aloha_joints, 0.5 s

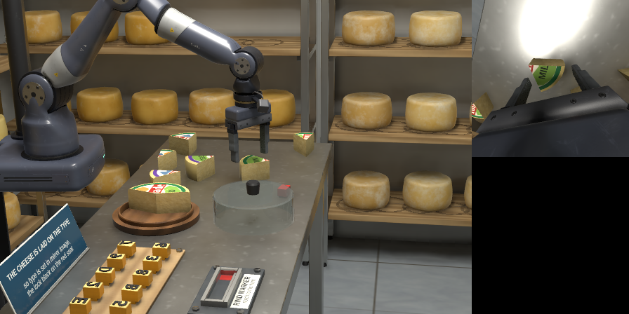R joints 14 50 65 0 65 31, 598 -136 70, 1 0 -100, -71 -70 -1, 85. Torso joints 509. Base. Camera 707 -1968 655, -7 95 -31, 100 7 -3
[0.250, 0.873, 1.129, 0.003, 1.131, 0.538, 0.77, 0.509, 0.000, 0.000, 0.000]

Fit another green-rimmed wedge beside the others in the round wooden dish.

[0.249, 0.929, 1.149, 0.003, 1.055, 0.531, 0.77, 0.509, 0.000, 0.000, 0.000]
